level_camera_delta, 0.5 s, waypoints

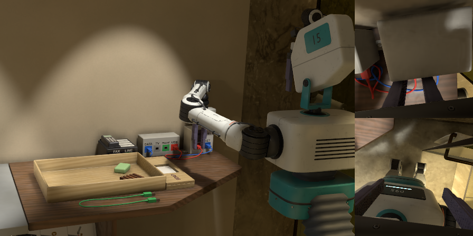R 486 283 1868, 0 100 0, 94 0 35, 128. L 120 599 2135, 0 100 -1, 92 0 40, 27. Base. Camera 642, 1 22 98, 100 -4 0

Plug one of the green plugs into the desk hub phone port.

L500465485500514500500 B500500500
